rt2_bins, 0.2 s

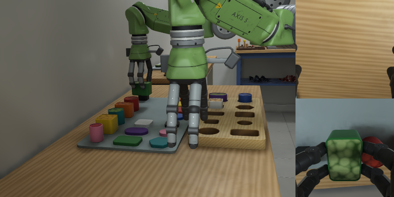R 616 -121 95, 1 0 -100, 8 100 0, 41, tips 18 -28 146, 18 28 146, -18 28 146, -18 -29 146. L 341 459 138, 0 0 -100, 0 100 0, 126, tips 18 74 147, 18 -74 147, -18 -74 147, -18 74 147. Base. Camera 244 1045 342, 28 -93 -24, -96 -27 -5

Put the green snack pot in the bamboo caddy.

0 99 152 134 129 129 130 202 128 128 128 128 128 128 128 128 128 128 128 128 128 128 128 128 128 128 0 128 128 128 128 128 128 128 128 128 128 128 128 128 128 128
